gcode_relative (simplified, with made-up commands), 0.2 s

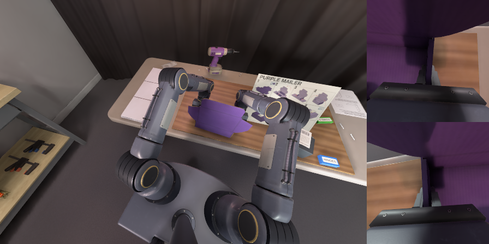R 530 -109 33, -38 -8 -92, -6 100 -6, 14. L 519 123 37, -42 -2 -91, -4 100 0, 9. Base. Camera 35 27 760, 49 20 -85, 39 -92 0

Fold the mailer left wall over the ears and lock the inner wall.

T1 G91 G1 X0.6 Y2.2 Z11.1 A2.0 B0.2 C-1.0 S6.9
T2 G91 G1 X0.7 Y0.0 Z-0.5 A0.0 B0.0 C0.0 S3.9
